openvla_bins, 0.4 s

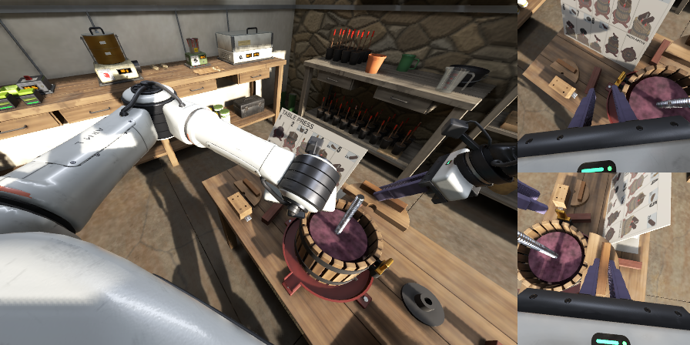R 332 55 461, -30 36 88, 78 -44 45, 19. L 93 77 475, 11 25 96, 98 15 -15, 37. Base. Camera 616, 0 -72 -70

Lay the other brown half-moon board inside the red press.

76 147 113 129 133 133 0 96 115 195 125 89 90 84 128 128 128
